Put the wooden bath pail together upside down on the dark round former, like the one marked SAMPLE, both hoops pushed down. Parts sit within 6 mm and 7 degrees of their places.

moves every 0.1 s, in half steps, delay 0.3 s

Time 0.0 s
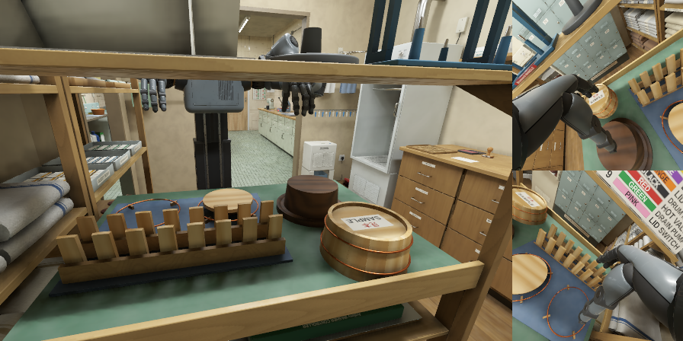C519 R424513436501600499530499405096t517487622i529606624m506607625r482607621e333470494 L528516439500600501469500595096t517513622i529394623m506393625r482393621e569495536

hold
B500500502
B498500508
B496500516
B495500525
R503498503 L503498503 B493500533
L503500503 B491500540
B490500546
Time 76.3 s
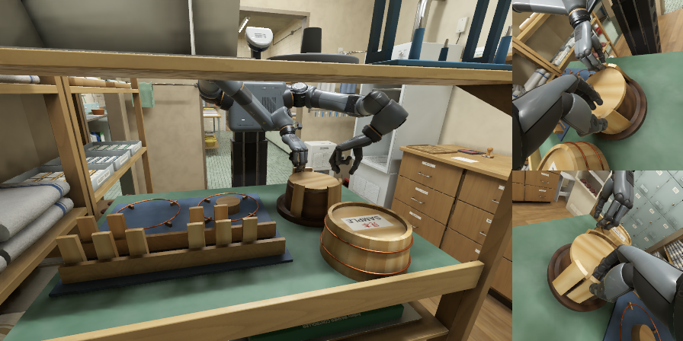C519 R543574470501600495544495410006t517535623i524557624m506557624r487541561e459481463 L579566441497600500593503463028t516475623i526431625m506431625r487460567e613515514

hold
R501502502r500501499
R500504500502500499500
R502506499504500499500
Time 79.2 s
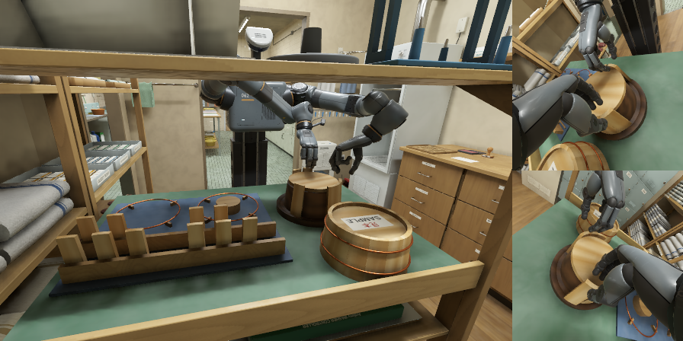C519 R555570473500600502503502400029t517524624i526570624m506569624r487540566e476484467 L579566441497600500593503463028t516475623i526431625m506431625r487460567e613515514

R498518501
R498522501t500505500m500496500
R500520500t500504500i500497500m500496500
R500512500t500504500m500496500
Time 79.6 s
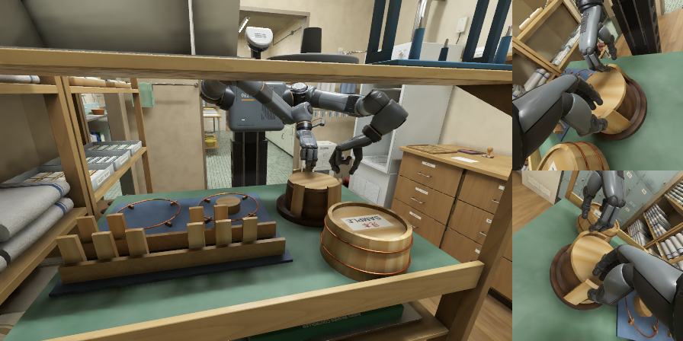C519 R554571473499600502504502400025t517526624i525568624m506567624r487540566e476484467 L579566441497600500593503463028t516475623i526431625m506431625r487460567e613515514

Rt500504500i500497500m500496500
Rt500504500i500497500m500496500
Rt500504500i500497500m500496500
Rt500499500i500497500m500496500
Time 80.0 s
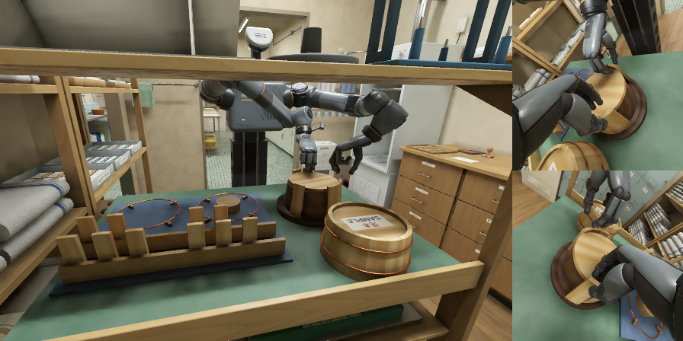C519 R554574473500600502504502400016t517531624i525565624m506562624r487540566e477486466 L579566441497600500593503463028t516475623i526431625m506431625r487460567e613515514

Ri500497500m500495500
Ri500497501m500501500
Ri500497501m500502500
R499498502496504499500i500496500
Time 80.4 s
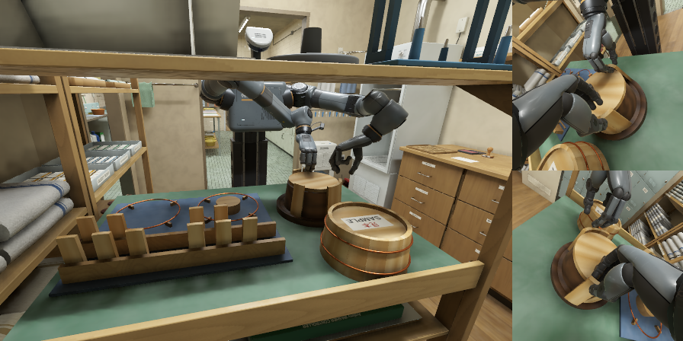C519 R554574473500600502504502400011t517533624i525562624m506558625r487540566e477486466 L579566441497600500593503463028t516475623i526431625m506431625r487460567e613515514

R499494504492506500500i499494500
R501494504488508501500i499494500
R503498503486510502500i499494500e527492515
R501500502t501507498i500498498m500497499
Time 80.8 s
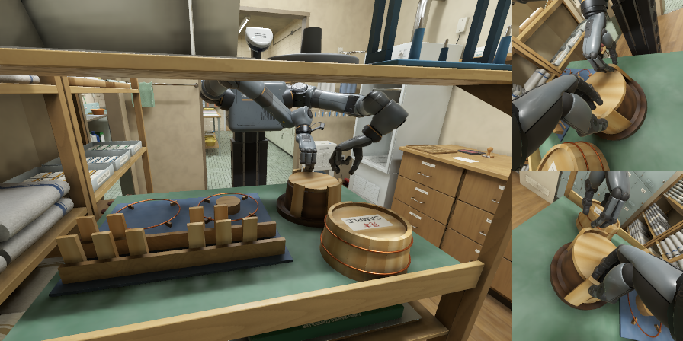C519 R554574473500600500502500400011t517532624i524558625m506559625r487540566e477486467 L579566441497600500593503463028t516475623i526431625m506431625r487460567e613515514

Rt501514496i500496497m500494498r500500497
Rt502518495i500495497m500493497
Ri499493497r500500497
R500500500500502500500i499491496m500494497r500500497
